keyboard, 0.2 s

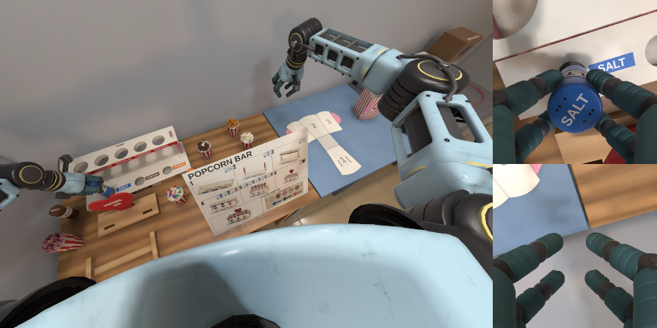R 151 445 579, -5 97 25, -99 -2 -11, 17, tips 19 -17 131, 19 17 131, -19 17 131, -19 -17 131. L -566 585 215, -2 97 22, 99 -2 15, 17, tips 19 16 130, 19 -17 130, -19 -18 131, -19 18 131. Base. Head -13 62. Camera 685, 0 88 47, 100 0 0

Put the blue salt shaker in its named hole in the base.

L> x14
